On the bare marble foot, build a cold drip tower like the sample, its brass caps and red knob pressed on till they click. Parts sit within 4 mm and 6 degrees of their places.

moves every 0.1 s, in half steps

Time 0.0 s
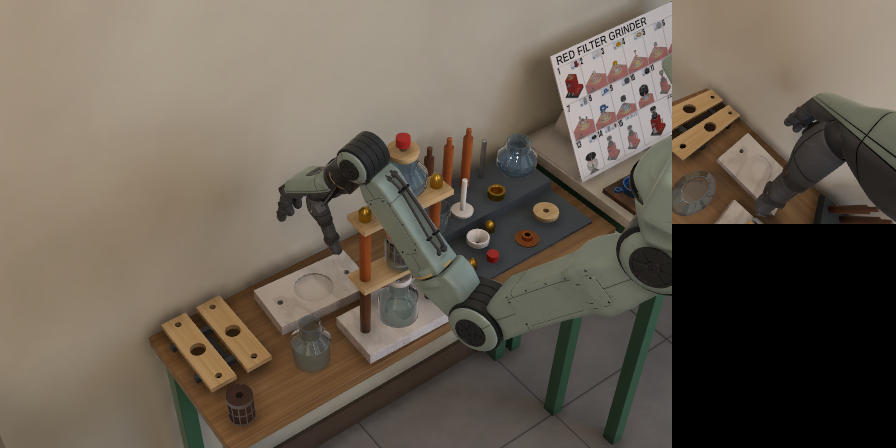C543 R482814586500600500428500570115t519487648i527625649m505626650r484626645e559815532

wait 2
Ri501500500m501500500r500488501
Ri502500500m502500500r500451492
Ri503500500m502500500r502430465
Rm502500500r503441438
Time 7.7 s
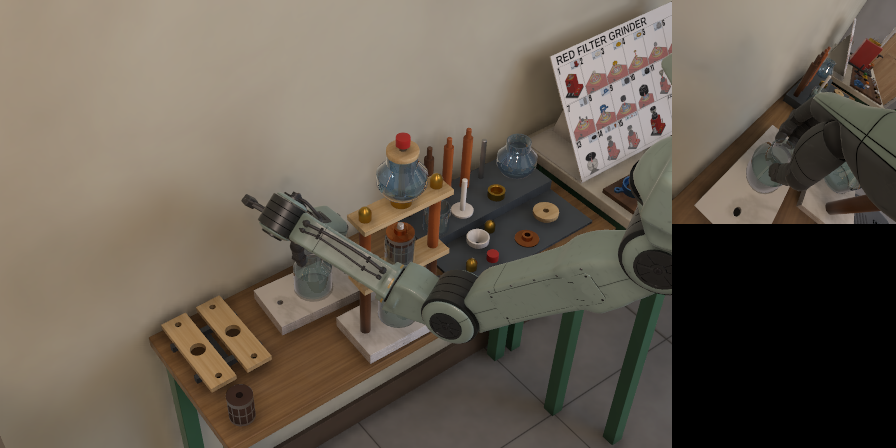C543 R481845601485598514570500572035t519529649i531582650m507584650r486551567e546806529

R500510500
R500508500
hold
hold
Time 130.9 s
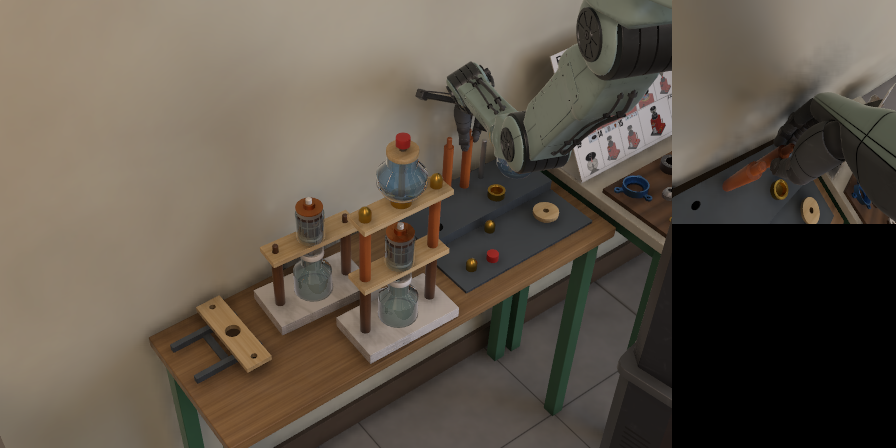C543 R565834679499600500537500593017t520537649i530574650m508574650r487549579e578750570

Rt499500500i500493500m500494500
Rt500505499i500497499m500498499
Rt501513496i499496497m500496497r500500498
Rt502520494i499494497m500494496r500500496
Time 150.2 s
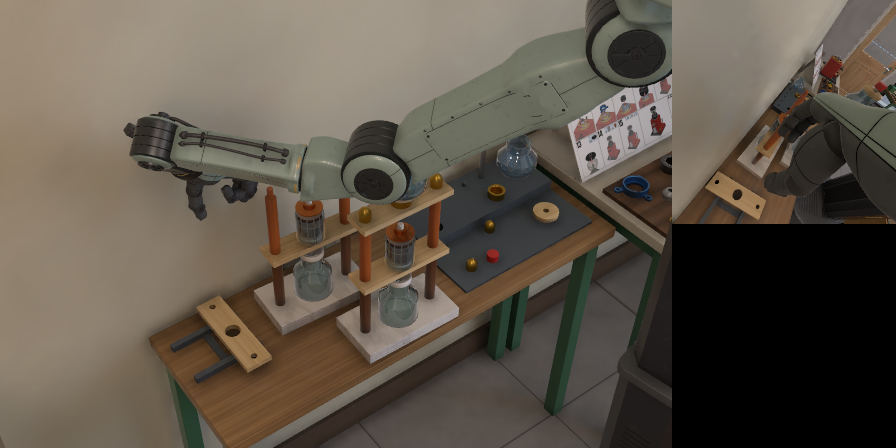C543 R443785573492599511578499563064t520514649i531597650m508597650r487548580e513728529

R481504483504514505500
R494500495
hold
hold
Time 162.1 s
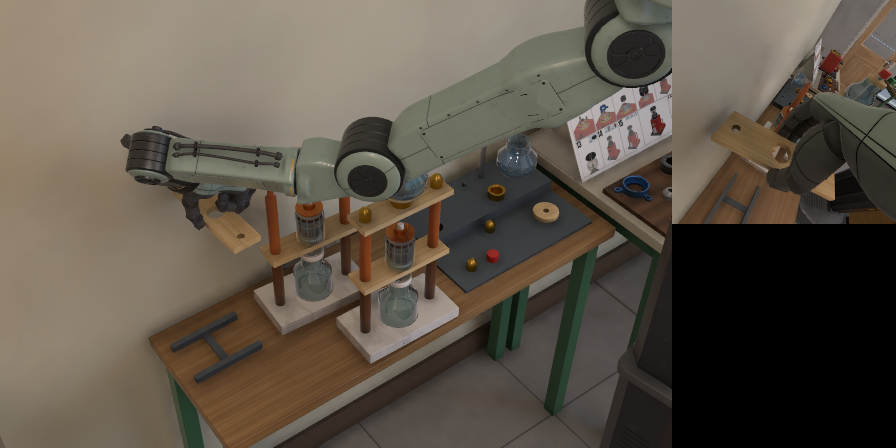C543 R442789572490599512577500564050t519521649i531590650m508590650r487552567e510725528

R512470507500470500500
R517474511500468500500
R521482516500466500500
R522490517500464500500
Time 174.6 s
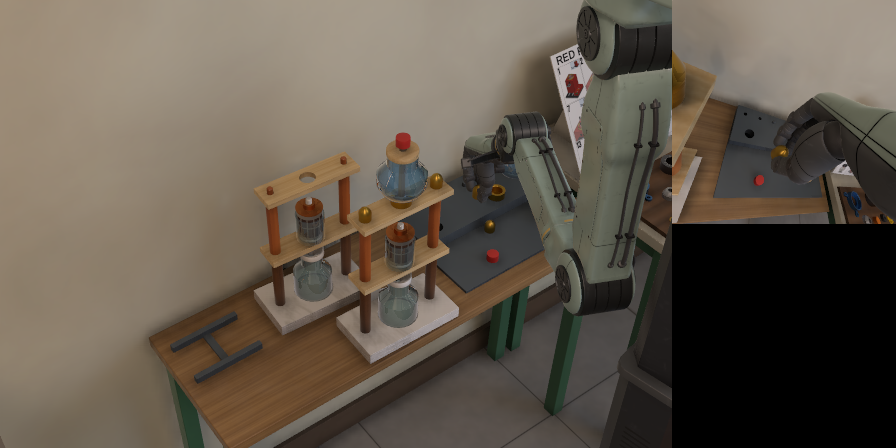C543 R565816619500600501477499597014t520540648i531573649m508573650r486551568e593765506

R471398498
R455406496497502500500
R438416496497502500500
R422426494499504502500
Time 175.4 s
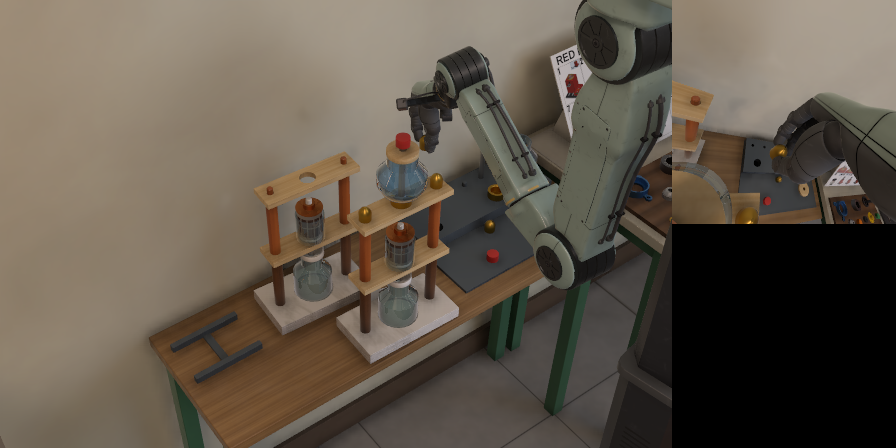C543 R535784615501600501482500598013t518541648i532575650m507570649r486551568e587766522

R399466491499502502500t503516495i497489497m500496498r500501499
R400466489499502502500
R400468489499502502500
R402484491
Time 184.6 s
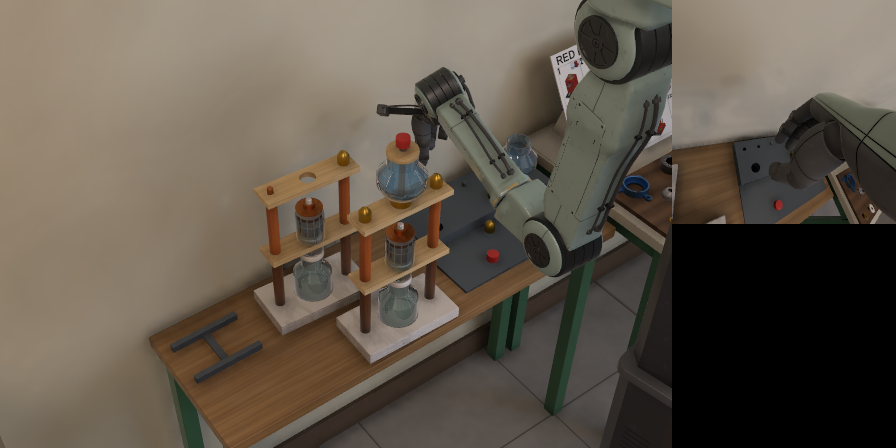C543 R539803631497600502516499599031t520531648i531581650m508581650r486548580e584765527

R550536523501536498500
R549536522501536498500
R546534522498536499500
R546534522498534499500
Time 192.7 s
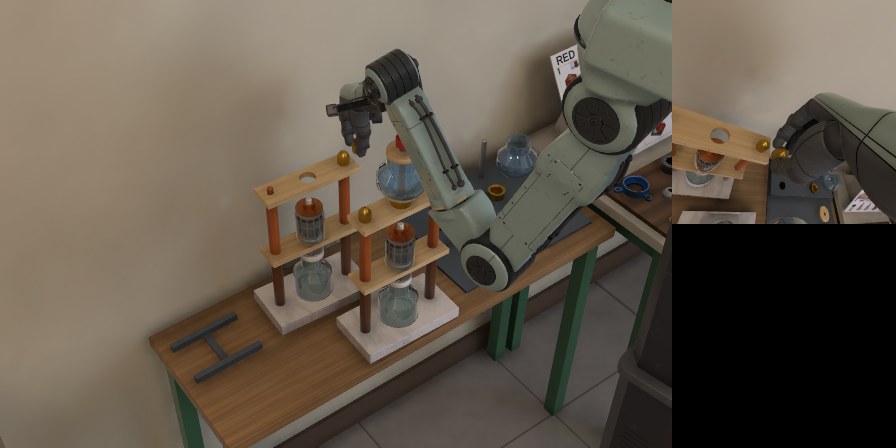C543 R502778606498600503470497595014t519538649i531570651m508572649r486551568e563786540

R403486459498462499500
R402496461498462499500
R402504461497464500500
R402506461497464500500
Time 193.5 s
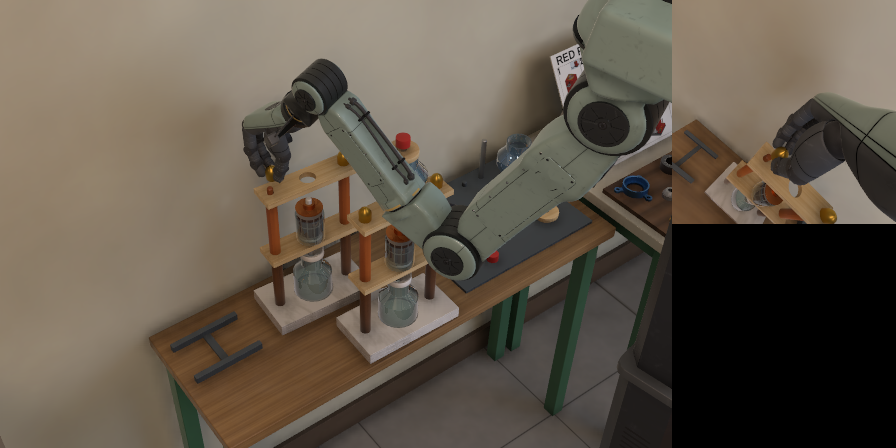C543 R465782590501600500429501570014t519538649i531570651m508572649r486551568e547779540

R491518498
hold
hold
R500500500498500503500
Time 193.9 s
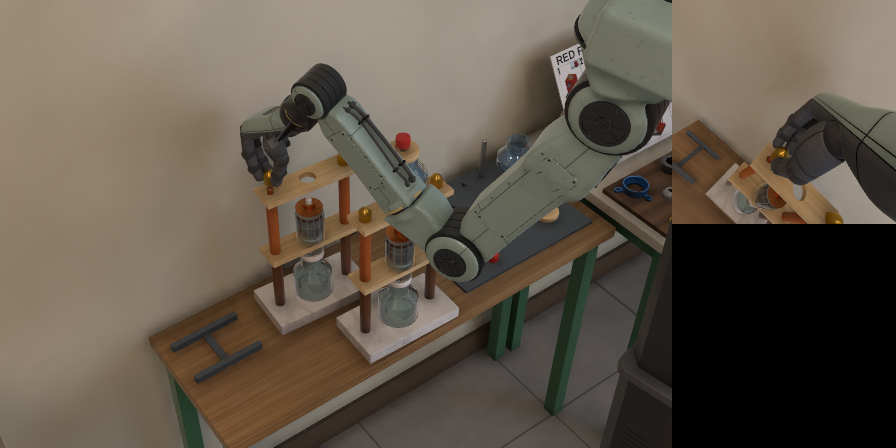C543 R465783590500600500428500570014t519538649i531570651m508572649r486551568e547780540

R500502503497500508500
R502504504496500509500
R502508501
R500510500498500503500
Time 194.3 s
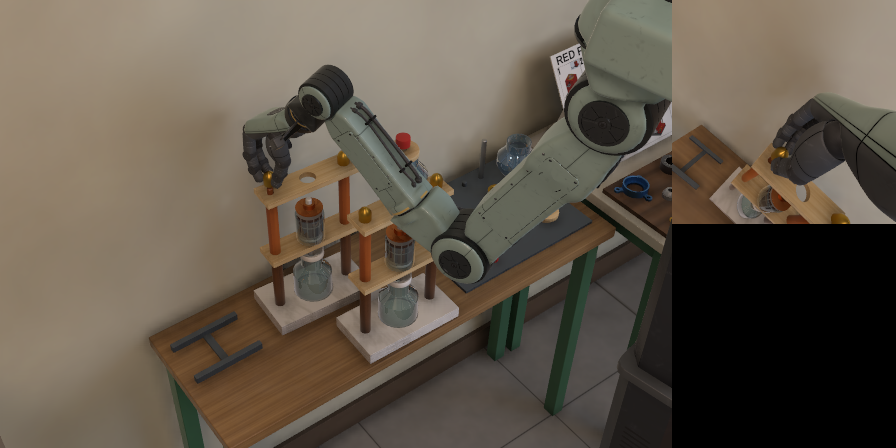C543 R464785590495600497428499570014t519538649i531570651m508572649r486551568e550781540

R498510499
R500510500
R500512500
R502512501
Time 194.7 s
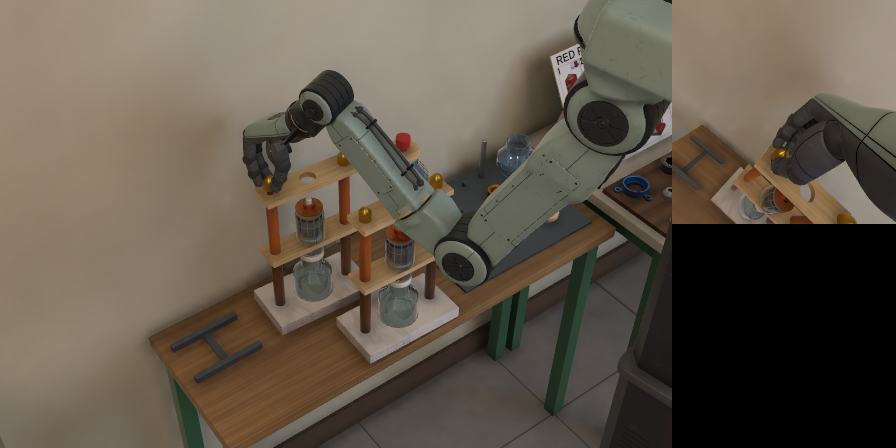C543 R464787590495600497428498570014t519538649i531570651m508572649r486551568e551782539

R500510500
R500510500
R500510500
R500508500
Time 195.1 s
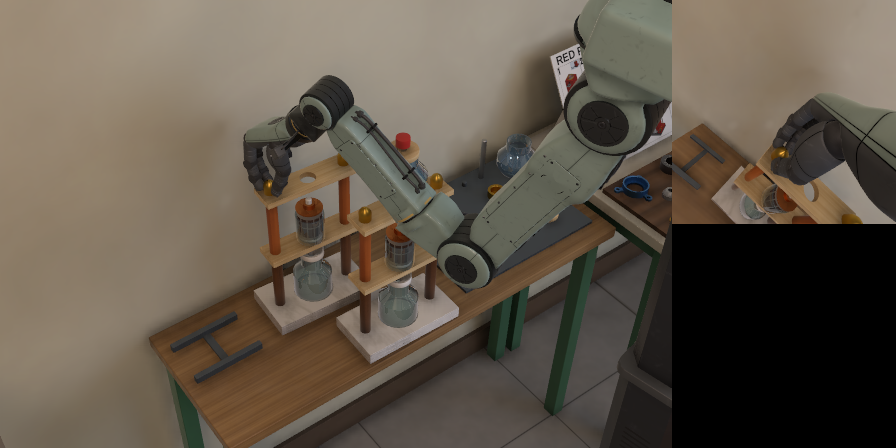C543 R464790590495600497428498570014t519538649i531570651m508572649r486551568e552783539

R500504500
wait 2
Rt502513496i499492497m500495498r500501500
R500500500t501504499i500498499m500498499r500501500
Rt500499500i500501500m500501500r500499500
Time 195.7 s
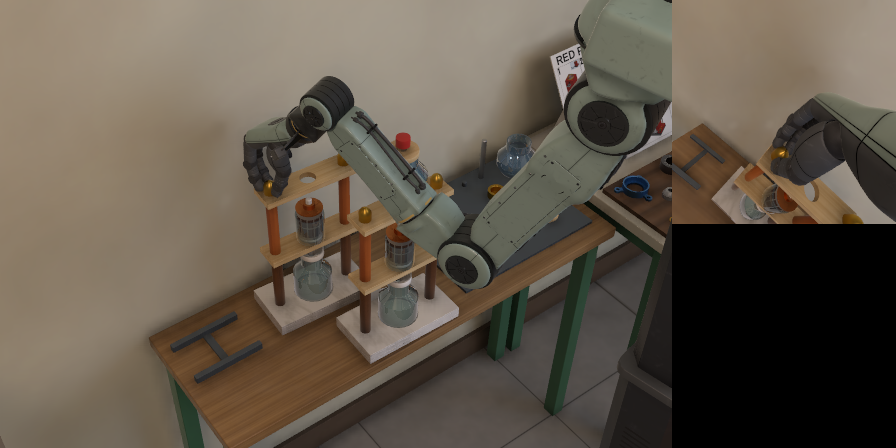C543 R464790590495600497429498570015t519537649i531570650m508572649r486551567e553783539

Rr500499500
Rt500499500i499501500m500501500
Ri500501500m500501500
Rt500497500i500504500m500503500
R500498500t500495500i500508500m500507500r500499504
R500494500t500496500i499508499m500506500r500499506
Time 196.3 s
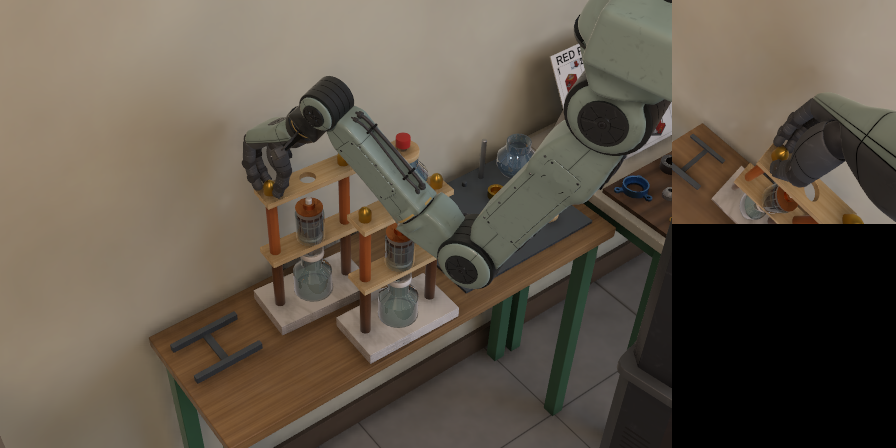C543 R464790590495600497428498570024t519533649i531576651m508577650r486550568e553783539

R500488500t500499500i500504499m500503500r500498508
R501482498t500501500r500499507
R503480500i500499500r500499506
R503484500
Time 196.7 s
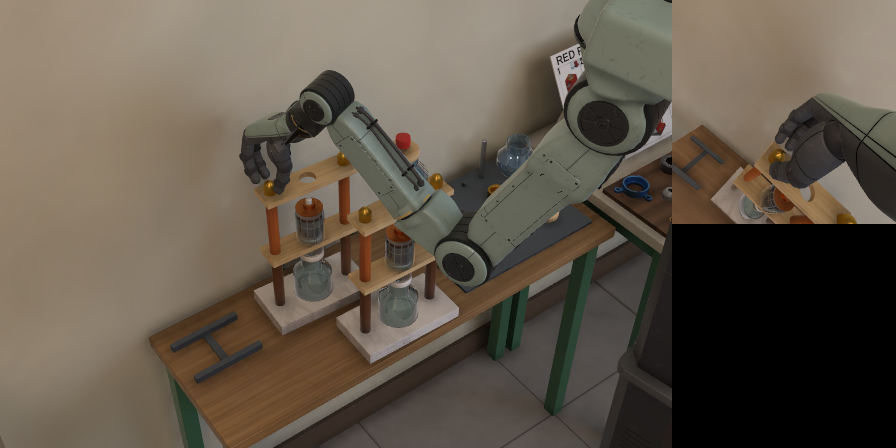C543 R464786590495600497428498570029t519532649i531580650m508580650r486548578e551782539

R501490498t500501500r500500502
R500494500
hold
hold
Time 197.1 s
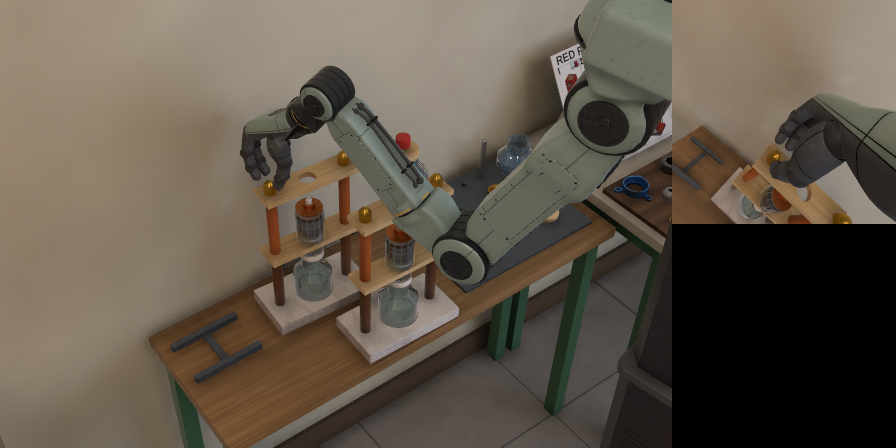C543 R465785590495600497428498570027t519533649i531579650m508580650r486548580e550781540

hold
Rt500504500i500497500m500497500
Rt500505500i500496500m500496500
Rt500505500i500496500m500496500
Rt500505500i500496500m500495500
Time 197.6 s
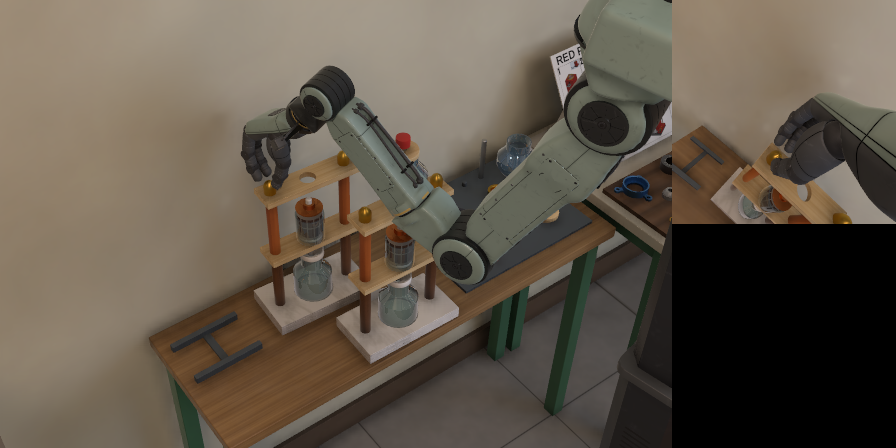C543 R465785590495600497428498570018t519538649i531575650m508576650r486548580e550781540

Rt500505500i500496500m500496500
Rt500505500i500496500m500495500
Rt500505500i500495500m500495500
Rt500505500i500495500m500495500
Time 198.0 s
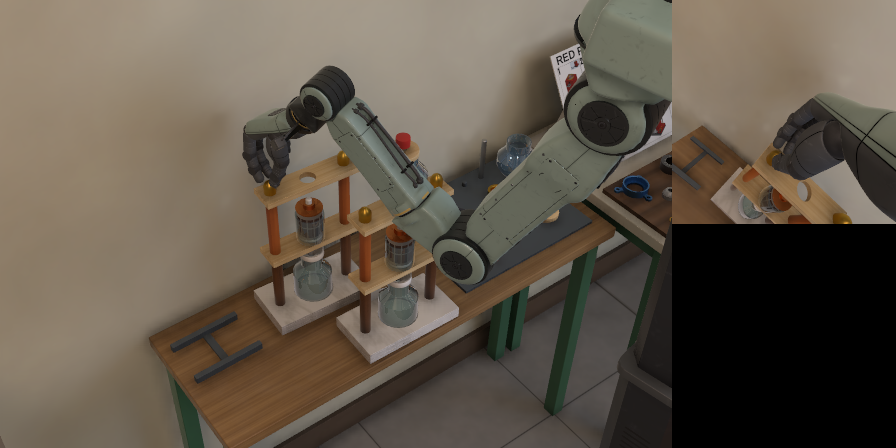C543 R465785590495600497428498570007t519544649i531570650m508569650r486548580e550781540

Rt500505500i500495500m500495500
Rt500505500i500495500m500495500
R500506500t500504500i500495500m500495500
R500512500t500507498i499497499m500497499
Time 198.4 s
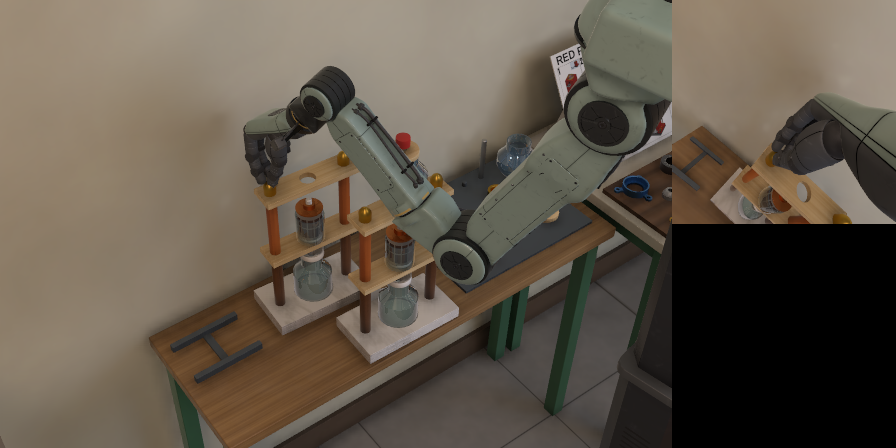C543 R464785590494600497428498570000t520548650i531564650m508565650r486548580e551781540

R501516498m500498498r500500498
R500522497t500506497
R498526499r500501498
R498530499
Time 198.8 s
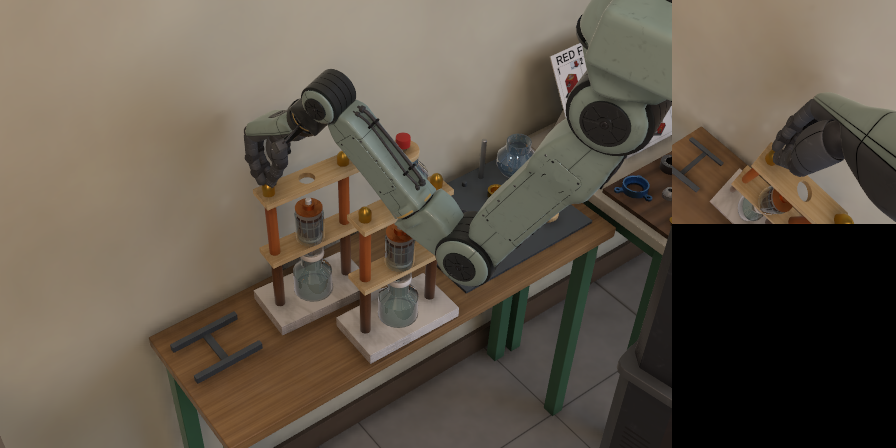C543 R464786590494600498429497570000t521549648i530565650m508566649r486549577e551782539

R498534499r500500499
R500538497
R500544497
R500548497
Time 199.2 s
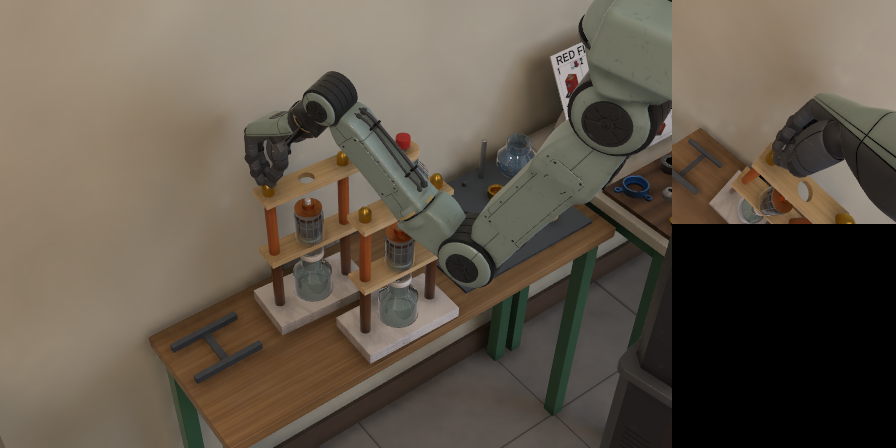C543 R464786590492600499429495570000t521550648i530565650m508567649r486549577e552782539

R500552497
R500554497
R498560499
R498566499
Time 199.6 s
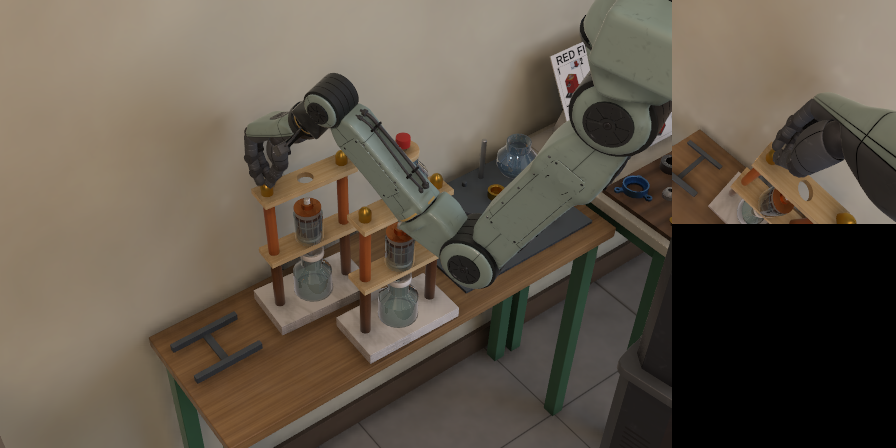C543 R464786591491600499429494570000t522550647i531566650m508567649r486549577e552782539

R500570497
R502572497
hold
R501566498
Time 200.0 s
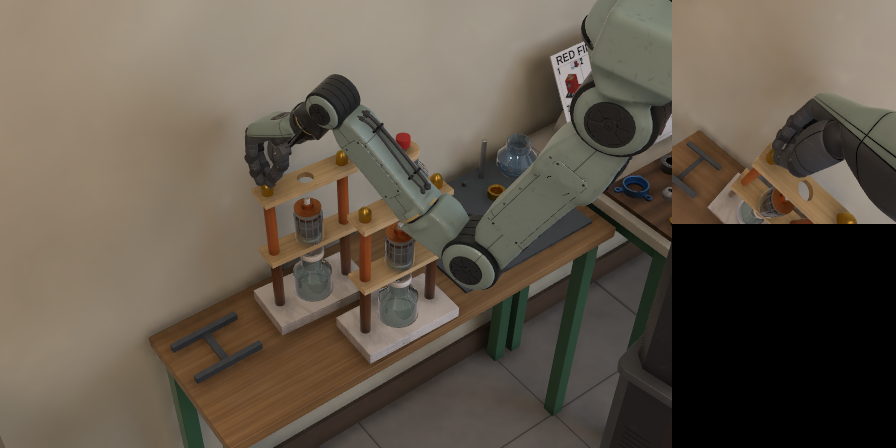C543 R464786591490600500429493570000t522551647i531566650m508568649r486549577e553783539

hold
R500564497
hold
hold
R500532497498498493500
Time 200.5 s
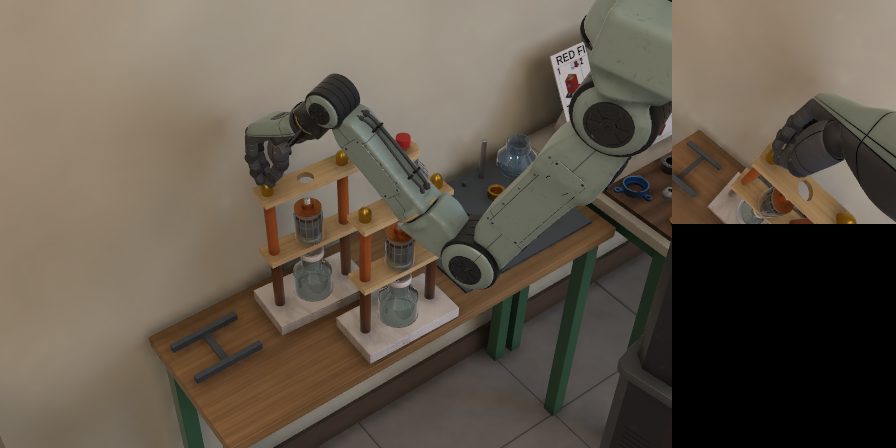C543 R464786591491600500429494570000t522551647i531567650m508568649r486549577e553783539

R498500499500498497500t498496501i500503500m500502501
R494470501500500500500t498483502i501514501m501514501r500500502
R499438502t498474501i501518500m500518500r500500503
R519414502t499477501i500519500m500518500
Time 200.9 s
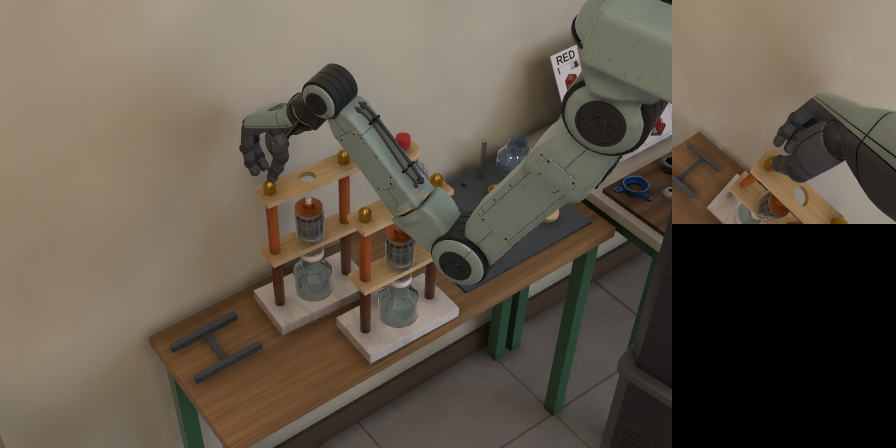C543 R464779591491600500428494570023t520536649i531578651m508579650r486548578e549781540

R540412507501498498500t500487500
R565440517
R586474525
R598502529498498499500
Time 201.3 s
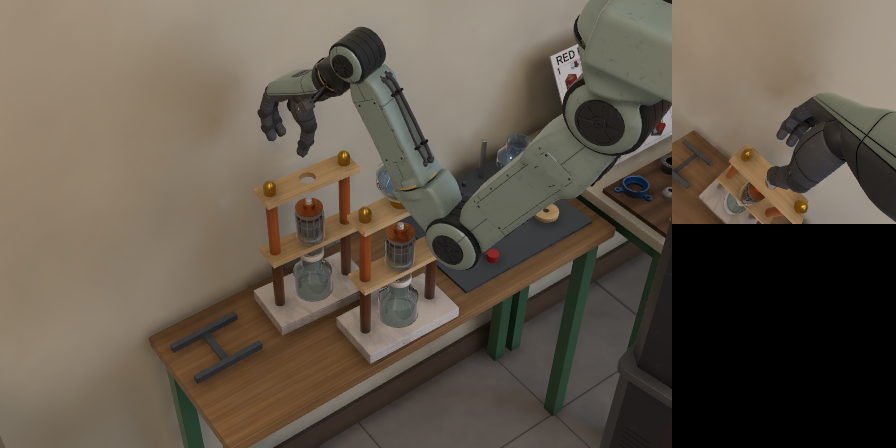C543 R477766594491600500428493569047t519523649i531589650m508589650r486549580e549779546

R603518530500496497500
R599524535
R594526541500498497500
R589528548
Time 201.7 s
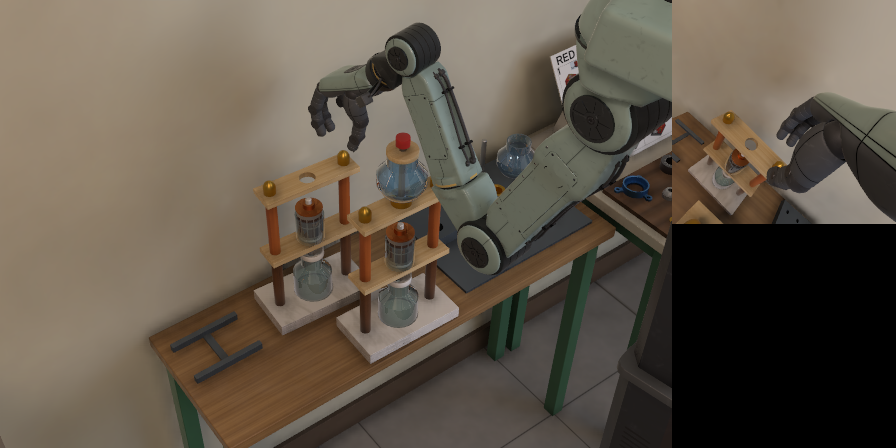C543 R499770602492600500426494567047t519523649i531589650m508589650r486549580e563784547

R587528554500498497500
R582526560
R580526563500498497500
R579526565501498496500
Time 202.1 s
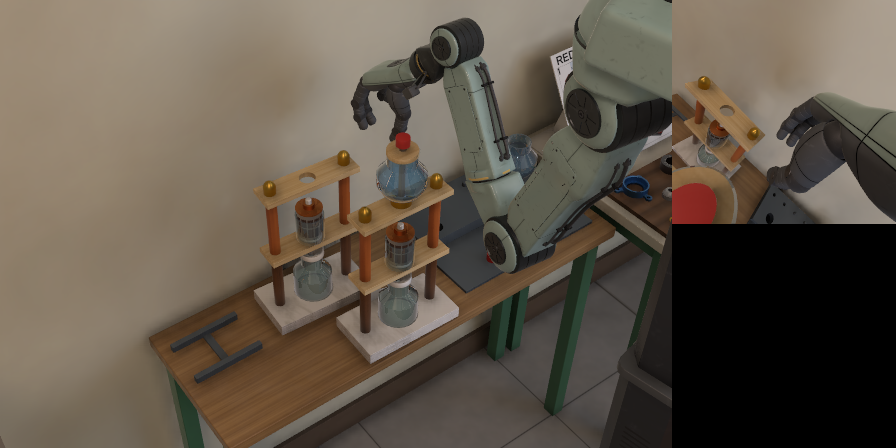C543 R518776615493600500425495566047t519523649i531589650m508589650r486549580e573786550

R578526566
R576526568500498497500
R578526566
R578524566501498498500
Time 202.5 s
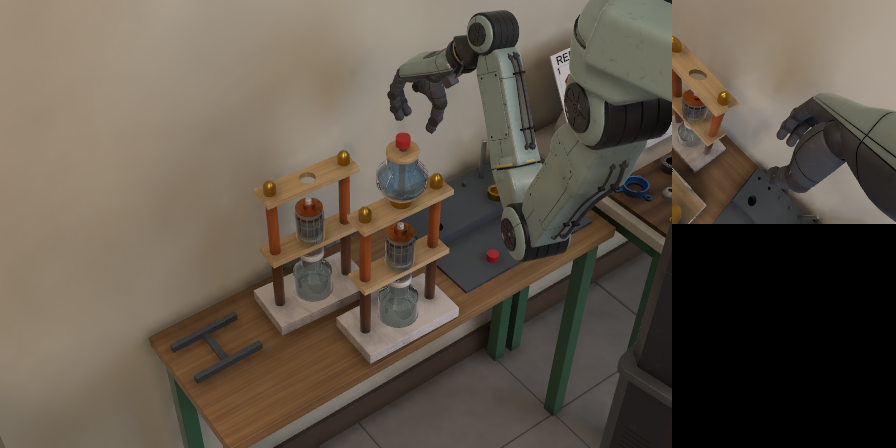C543 R535782630495600499424497565047t519523649i531589650m508589650r486549580e581785555

R576526565502498497500
R576526565
R578524566
R578524566501498498500
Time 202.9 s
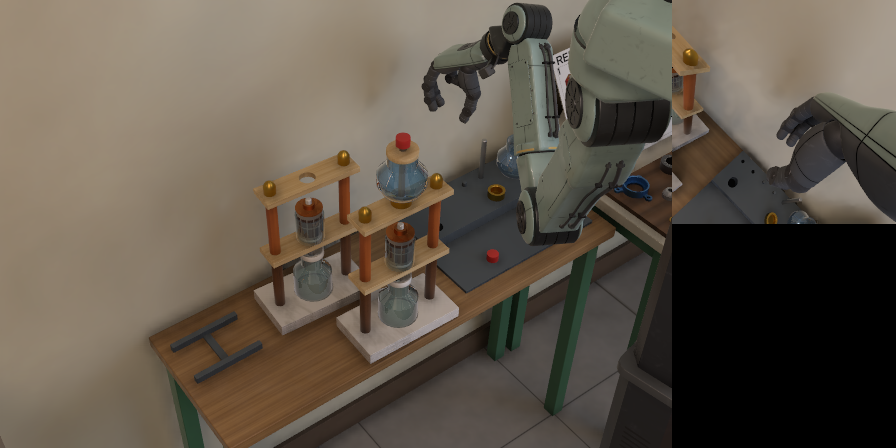C543 R553787645496600499423497564047t519523649i531589650m508589650r486549580e587782561

R578526566502498497500
R574532564502498497500
R572538560
R566550558501498498500
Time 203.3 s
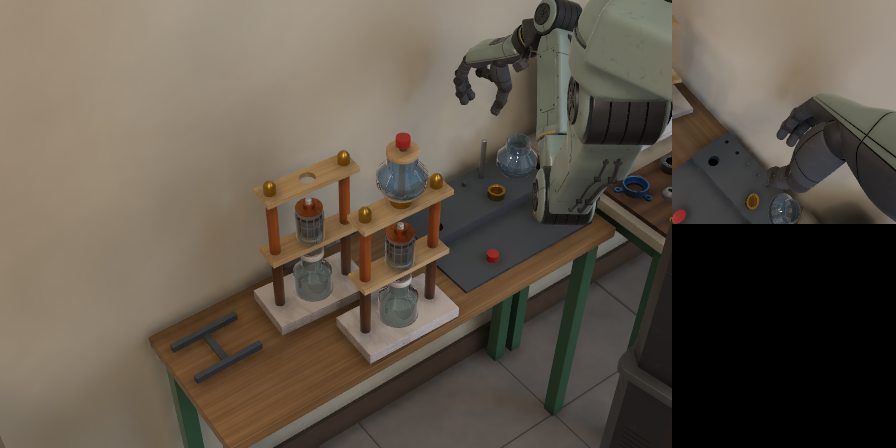C543 R570794659497600500422498562047t519523649i531589650m508589650r486549580e594778569

R561566552501498496500
R549580542
R534590531
R521598519502498497500
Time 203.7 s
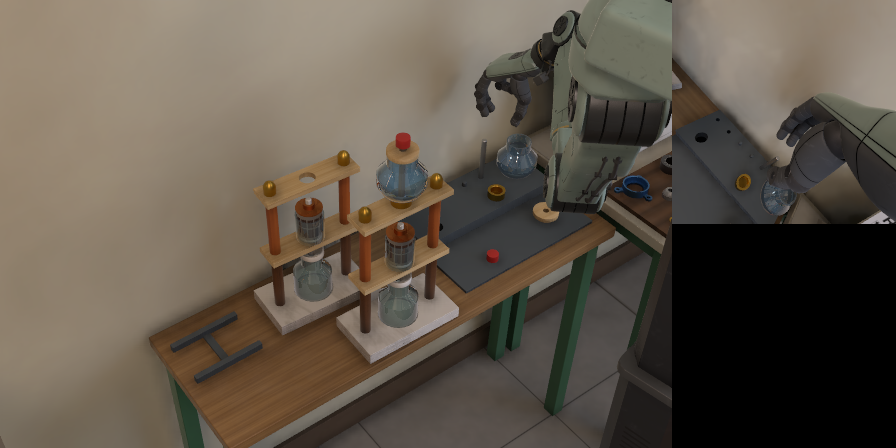C543 R581811669498600499421499561047t519523649i531589650m508589650r486549580e598776573

R511604508
R503606502
R498606499
R496606499503498500500
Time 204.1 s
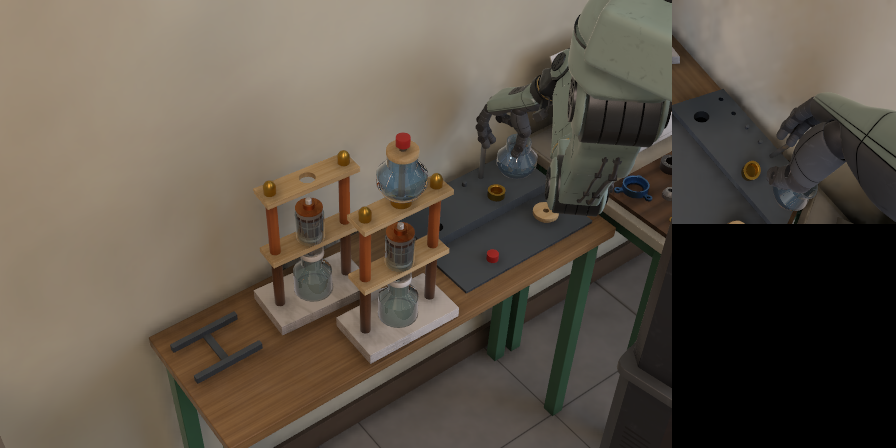C543 R583832671499600499420500561047t519523649i531589650m508589650r486549580e599776572

R496602499
R498584499502498497500
R498562499
R496532499
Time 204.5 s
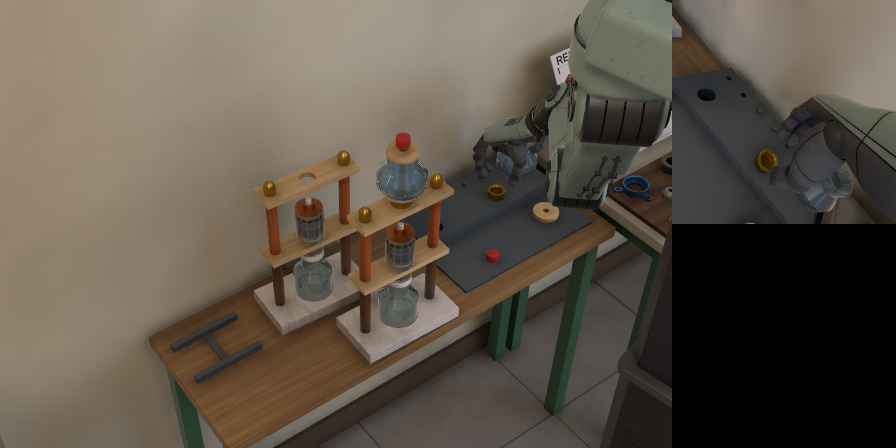C543 R583854671500600500419500559047t519523649i531589650m508589650r486549580e599774574

hold
R498500499
hold
hold
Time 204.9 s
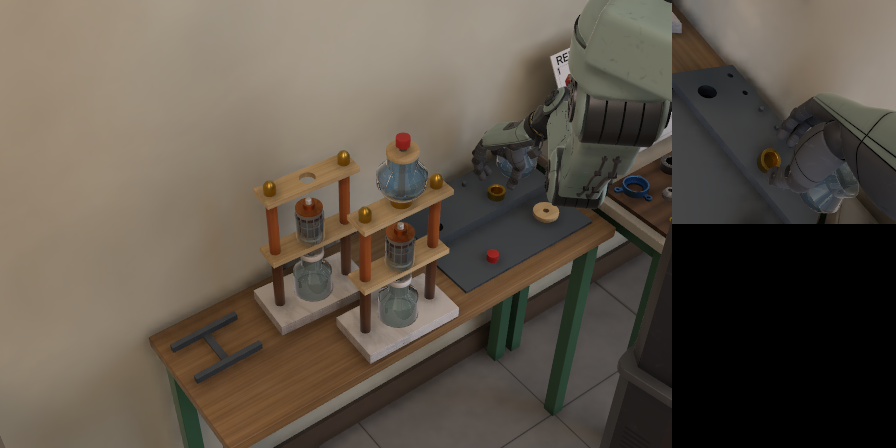C543 R583855670500600500419500559047t519523649i531589650m508589650r486549580e599774574

R501504498
R502510497
R500522497499502502500
R500530500
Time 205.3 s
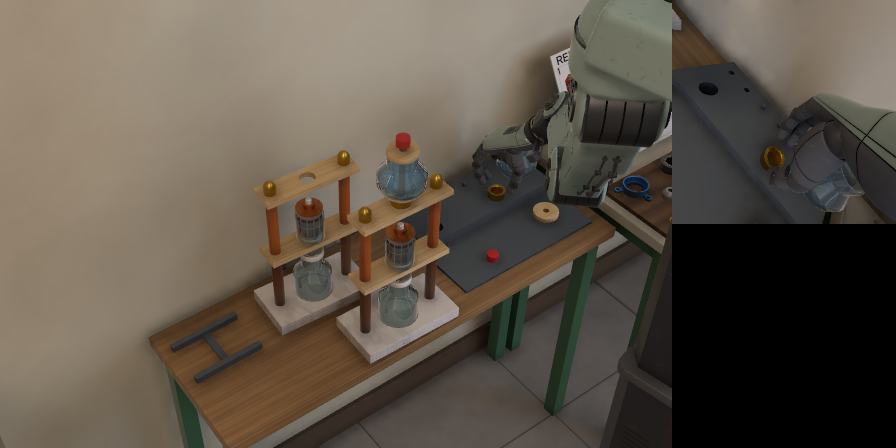C543 R583858670500600500420500560047t519523649i531589650m508589650r486549580e599774575

R500534500
R501534498
R500520500
hold
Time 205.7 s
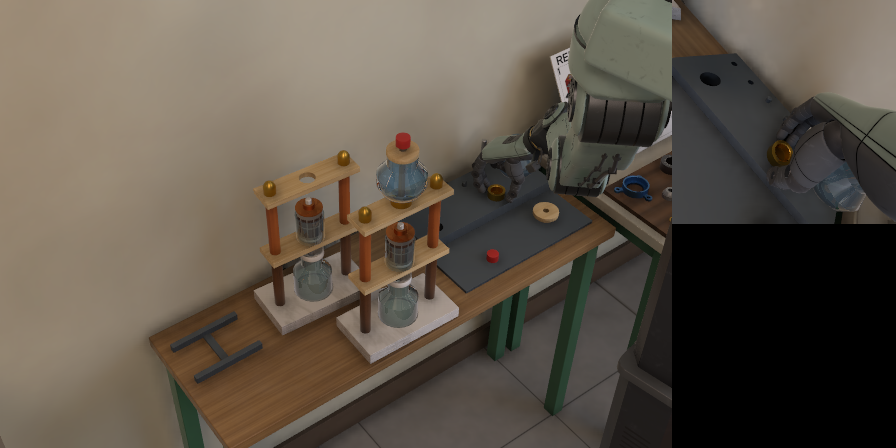C543 R583864670500600500420500560047t519523649i531589650m508589650r486549580e600771579

hold
R500500497
hold
hold
Rt500504500i500498500m500498500
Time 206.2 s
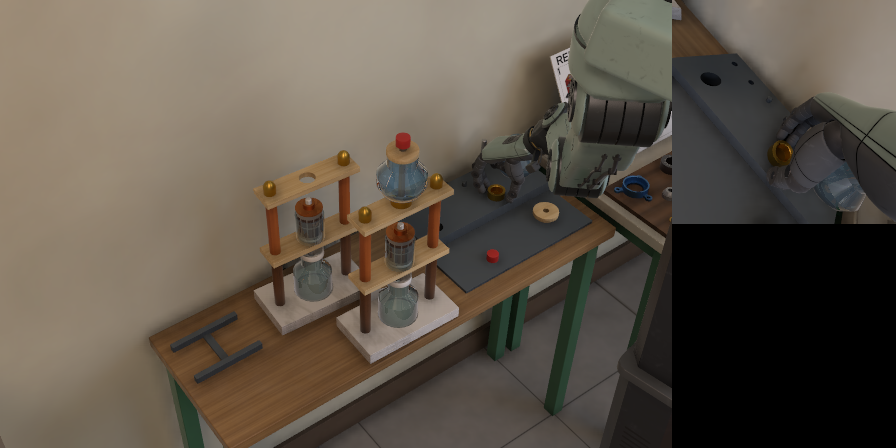C543 R583864670500600500420500560047t519523649i531589650m508589650r486549580e600771578

Rt500507500i500494500m500495500
Rt500507500
Rt500506500i500494500m500495500
Rt500505500i500494500m500495500
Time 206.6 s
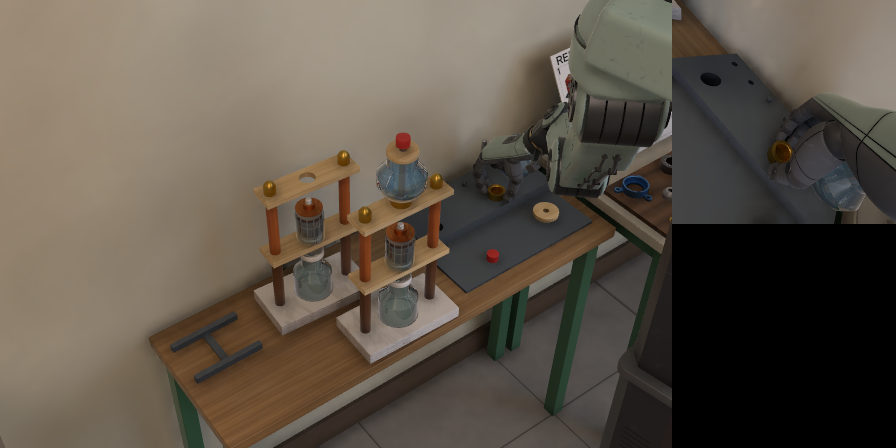C543 R583864670500600500420500560034t520530649i531583650m508584650r486549580e600771578

Rt500500499i500494500m500498500
Rt501509498i499496499m500497499r500500499
Rt502520495i499493498m500493497r500500496
R500496500t502524494i499491497m500491497
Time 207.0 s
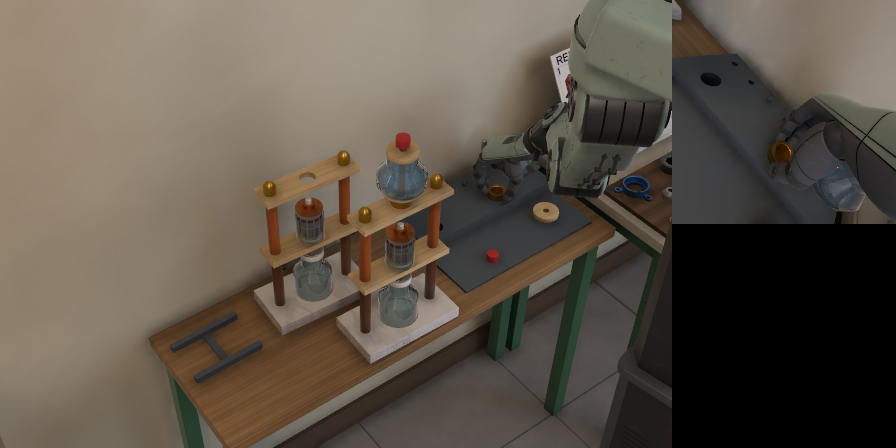C543 R583864670500600500420500560031t520532649i531581650m508582650r486549577e600771578

R499478502500502500500i499490497m500491497r500500496
R499456502t502523494i498488497m500489497r500500497
R497438498500504500500t502523493m500489496r500500497
R492428491500504500500t502525493i498487497m499488496r500501497
